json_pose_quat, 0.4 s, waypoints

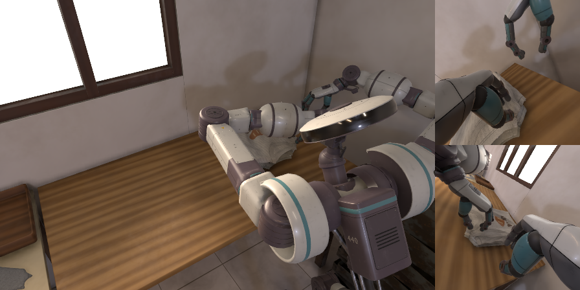R 727 -367 167, 6 22 -97, 43 87 23, 40, tips 21 28 153, 30 88 155, 6 88 154. L 648 -220 102, 22 2 -98, -98 0 -22, 24, tips 22 -41 153, 30 -86 154, 6 -84 154. Base. Camera -379 565 962, 76 -28 -58, -37 -93 -3
{"right": {"position": [0.727, -0.367, 0.167], "rotation": [0.004, 0.225, 0.967, 0.116], "gripper": 0.040, "thumb": [0.021, 0.028, 0.153], "index": [0.030, 0.088, 0.155], "middle": [0.006, 0.088, 0.154]}, "left": {"position": [0.648, -0.220, 0.102], "rotation": [0.086, -0.705, 0.701, -0.070], "gripper": 0.024, "thumb": [0.022, -0.041, 0.153], "index": [0.030, -0.086, 0.154], "middle": [0.006, -0.084, 0.154]}, "base": [0.000, 0.000, 0.000]}

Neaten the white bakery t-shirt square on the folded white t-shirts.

{"right": {"position": [0.727, -0.368, 0.167], "thumb": [0.021, 0.027, 0.154], "middle": [0.006, 0.089, 0.154]}, "left": {"position": [0.657, -0.221, 0.119], "rotation": [0.054, -0.531, 0.844, -0.045], "gripper": 0.046, "thumb": [0.021, -0.025, 0.153], "index": [0.030, -0.091, 0.155], "middle": [0.006, -0.091, 0.154]}}
